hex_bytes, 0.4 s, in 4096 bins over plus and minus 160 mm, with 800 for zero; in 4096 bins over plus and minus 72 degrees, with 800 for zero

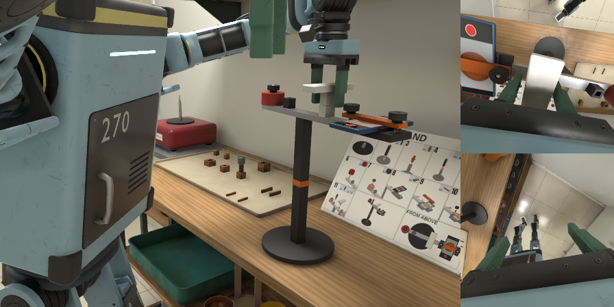R 43 4 439, 0 100 0, -23 0 -97, 110. L 204 119 832, 0 100 0, -51 0 86, 56. Base. Camera 498, 0 27 96, 100 0 0

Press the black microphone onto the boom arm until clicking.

8008008008008008000007FE8056D18008008007E0800800800
